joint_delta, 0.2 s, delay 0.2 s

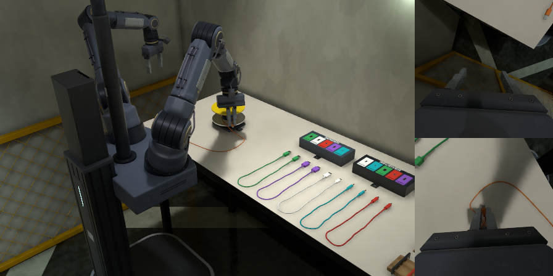R joints -33 51 -13 91 -18 61 158, 448 -66 887, -14 -22 -97, -85 52 0, 10. L joints 62 27 48 84 -40 74 -79, 430 475 993, 0 0 -100, -94 -33 0, 80. Torso joints 513. Base. Camera -629 -1297 1777, 52 69 -51, 77 -63 -5

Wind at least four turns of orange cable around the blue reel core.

R313589335497788455651490 L500499500500500501500500 B500500500
